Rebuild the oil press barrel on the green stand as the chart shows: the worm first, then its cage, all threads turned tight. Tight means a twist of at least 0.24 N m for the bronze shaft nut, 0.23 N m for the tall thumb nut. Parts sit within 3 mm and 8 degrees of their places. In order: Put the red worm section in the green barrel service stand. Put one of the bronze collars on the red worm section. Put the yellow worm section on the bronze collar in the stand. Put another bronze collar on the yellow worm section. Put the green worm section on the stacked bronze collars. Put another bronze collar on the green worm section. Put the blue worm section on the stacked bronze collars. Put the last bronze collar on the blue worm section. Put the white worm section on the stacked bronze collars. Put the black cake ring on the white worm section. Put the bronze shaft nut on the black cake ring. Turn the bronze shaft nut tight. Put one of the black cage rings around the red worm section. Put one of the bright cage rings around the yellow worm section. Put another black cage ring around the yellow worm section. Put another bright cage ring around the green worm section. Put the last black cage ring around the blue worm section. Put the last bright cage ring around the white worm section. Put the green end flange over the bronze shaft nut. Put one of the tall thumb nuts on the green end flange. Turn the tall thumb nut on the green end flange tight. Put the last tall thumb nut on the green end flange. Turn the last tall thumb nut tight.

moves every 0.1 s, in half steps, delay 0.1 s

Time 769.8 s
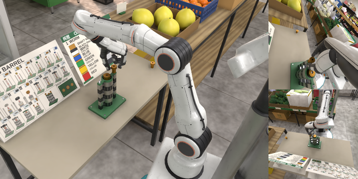C542 R485684492501600499590500544020t522538676i522596678m509561601r486557591l469558581e541610410

R501498497501426502500m500501503l501499502
R501496497501428502500
R502496499503428503500l500499501
R502496499503428503500l500499501
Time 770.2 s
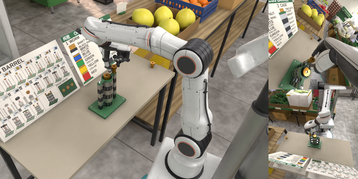C542 R485684492501600499553500585020t522538676i522596678m509561605r486557594l470557583e556605400

R501498497501426502500
R501498497501426502500
R502498499502428504500
R502498499502432504500
